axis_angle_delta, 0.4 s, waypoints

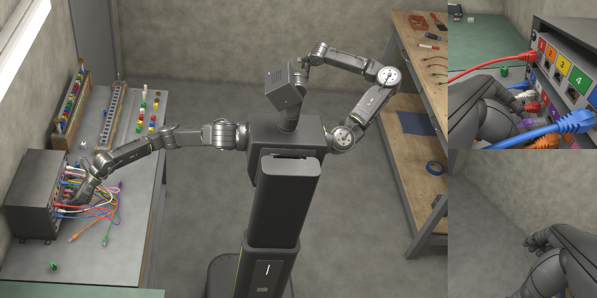R 545 -159 353, 0 0 -100, 100 0 0, 81, tips 13 -10 103, 18 89 104, 3 90 105, -11 90 102, -24 88 86. L -20 795 106, 6 70 -71, 100 -1 7, 3, tips 11 -27 104, 13 -49 106, 5 -38 52, -9 -36 47, -18 -35 43. Base. Camera -1159 343 1588, 70 -7 -71, -2 -100 8

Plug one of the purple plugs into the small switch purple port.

right position: 0.0 0.0 0.0; rotation: 0.71 -0.60 -0.37 0.1
left position: 0.1 0.3 -0.1; rotation: -0.39 -0.63 0.67 0.5; gripper: 0.0; thumb: 0.3 -1.2 -0.4; index: 0.2 1.2 -0.5; middle: 0.0 0.0 0.0; ring: 0.0 0.0 0.0; little: 0.0 0.0 0.0
base: 0.0 0.0 0.0
